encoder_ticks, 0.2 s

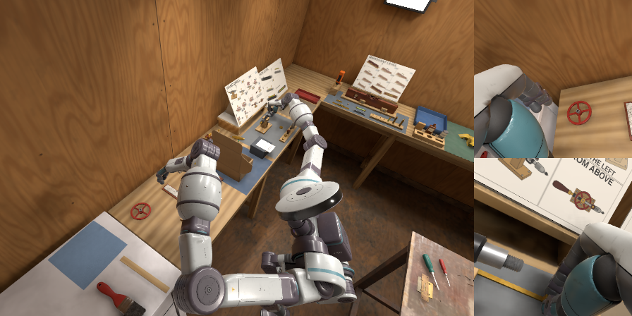R joints -29 68 90 49 87 -64 -29, 235 -1145 23, 6 -5 -100, 77 -63 8, 0, tips 22 45 154, 25 66 155, 9 55 92. L joints 153 21 -80 100 81 -98 78, 692 -94 331, 0 0 -100, -100 0 0, 119, tips 22 14 152, 30 -130 154, 6 -130 154. Torso joints 277. Base. Camera 463 553 1191, 0 -70 -72, -99 -10 11
1715,2819,3076,2610,3035,1323,1721,0,22,45,154,25,66,155,9,55,92,3787,2284,1137,3189,2974,936,2936,119,22,14,152,30,-130,154,6,-130,154,277,0,0,2048

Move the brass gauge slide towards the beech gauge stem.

1716,2818,3076,2611,3035,1323,1722,0,24,71,144,29,44,145,9,54,88,3787,2284,1137,3189,2974,936,2936,119,22,14,152,30,-130,154,6,-130,154,277,0,0,2048
